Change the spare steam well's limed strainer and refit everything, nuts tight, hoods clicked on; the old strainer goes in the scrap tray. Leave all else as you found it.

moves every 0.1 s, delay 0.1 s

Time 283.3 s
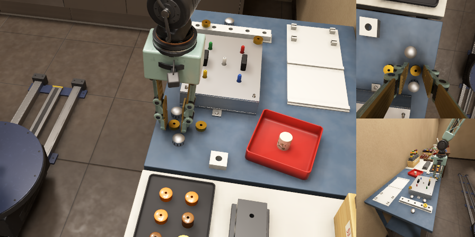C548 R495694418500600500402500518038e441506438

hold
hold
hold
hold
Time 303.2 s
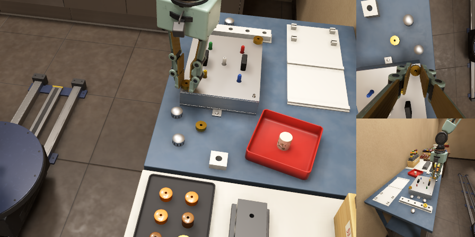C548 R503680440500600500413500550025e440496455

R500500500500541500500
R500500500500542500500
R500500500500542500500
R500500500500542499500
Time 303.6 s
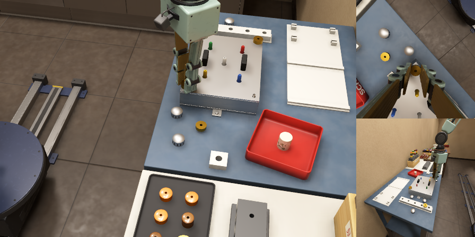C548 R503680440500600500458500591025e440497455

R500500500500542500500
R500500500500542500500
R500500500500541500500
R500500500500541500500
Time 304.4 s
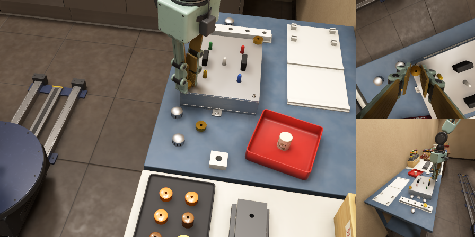C548 R503680440500600500571500571025e440497455

R500500500500542500500
R500500500500541500500
R500500500500542500500
R500500500500542500500
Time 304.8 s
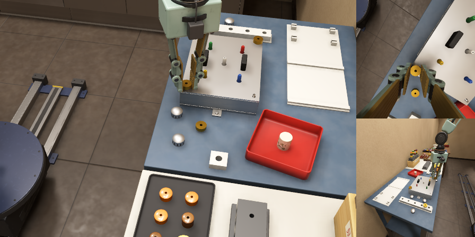C548 R503680440500600500600500510025e440497455

R500500500500542500500
R500500500500541499500
R500500500500542499500
R500500500500542500500
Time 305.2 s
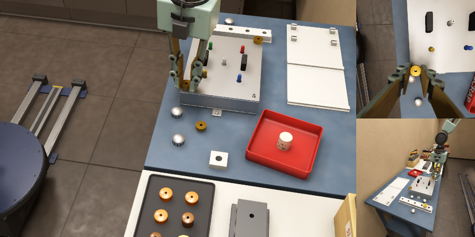C548 R503680440500600500587500451025e440497455

R500500500500542500500
R500500500500542499500
R500500500500541499500
R500500500500542500500
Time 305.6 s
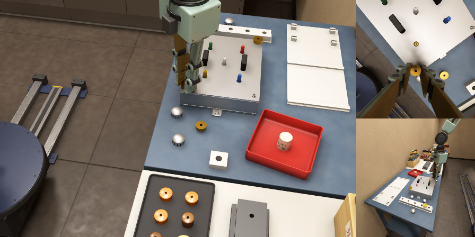C548 R502680440500600500550500413025e440497455

R500500500500542500500
R500500500500531500500
R500500500500515500500
hold
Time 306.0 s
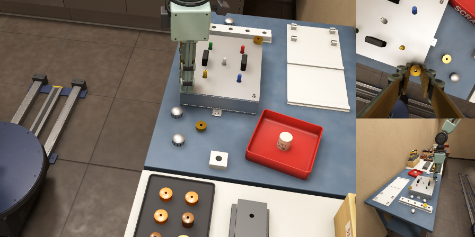C548 R502680440500600500502500400025e440497455

hold
R500500500500499500510
hold
hold
hold
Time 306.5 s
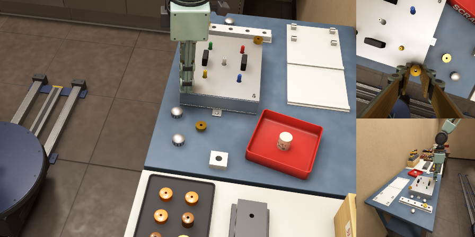C548 R502680440500600500501500400031e440497455

hold
R500500500500490500500
R500500500500474500500
R500500500500462500500
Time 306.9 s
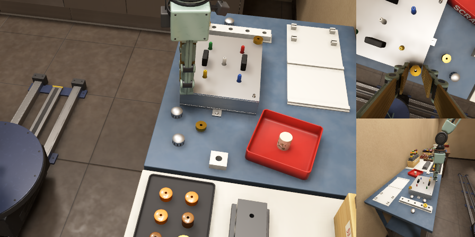C548 R502680440500600500506500400035e440497455

R500500500500459500500
R500500500500459500500
R500500500500459500500
R500500500500459500500
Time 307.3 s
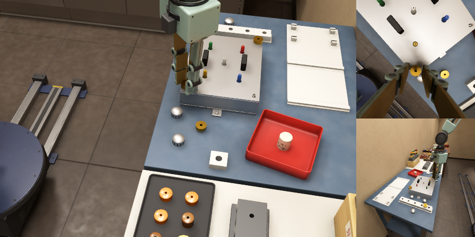C548 R502680440500600500559500420035e440497455

R500500500500458500500
R500500500500458500500
R500500500500459500500
R500500500500459500500
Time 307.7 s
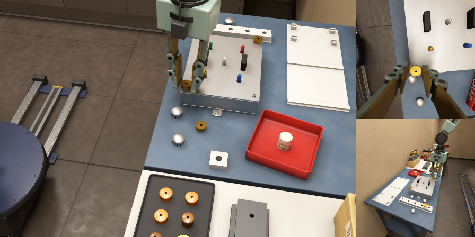C548 R502680440500600500595500468035e440497455

R500500500500459500500
R500500500500459500500
R500500500500459500500
R500500500500459500500
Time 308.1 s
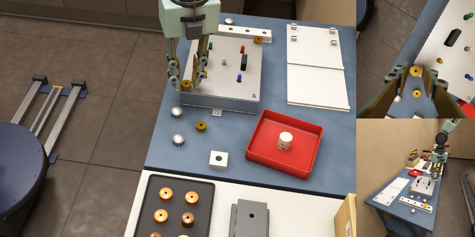C548 R502680440500600500596500527035e440497455

R500500500500459500500
R500500500500459500500
R500500500500459500500
R500500500500459500500
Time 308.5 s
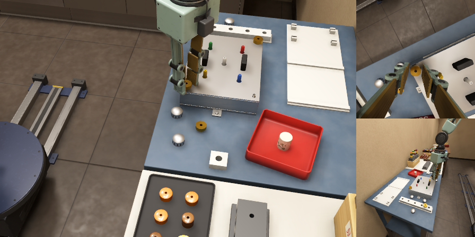C548 R502680440500600500564500577035e440496455

R500500500500459500500
R500500500500459500500
R500500500499458500500
R500500500499458500500
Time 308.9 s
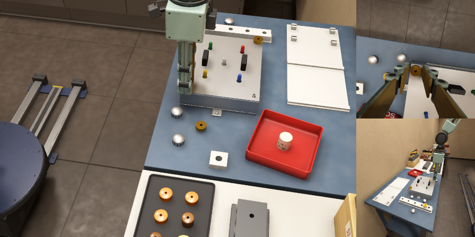C548 R502680440500600500509500600035e440497455

R500500500500459500500
R500500500500460500500
R500500500500459500500
R500500500500458500500
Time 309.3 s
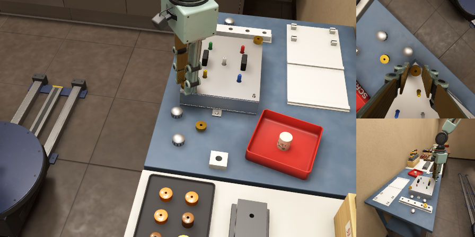C548 R502680440500600500451500587035e440496455

R500500500500459500500
R500500500500459500500
R500500500500459500500
R500500500500459500500
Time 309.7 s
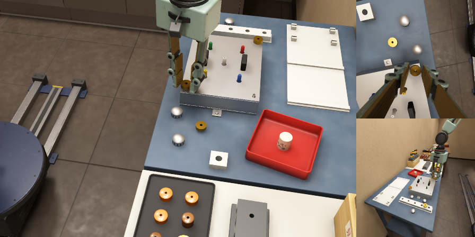C548 R502680440500600500410500543035e440497455

R500500500500459500500
R500500500500459500500
R500500500500459500500
R500500500500459500500
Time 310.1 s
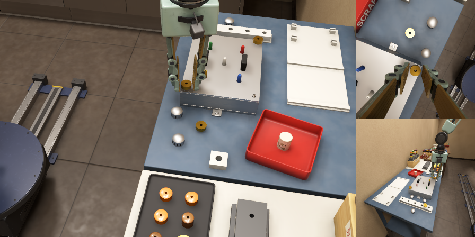C548 R502680440500600500401500485035e440497455

R500500500500458500500
R501500500500464500479
R500500500500479500500
hold
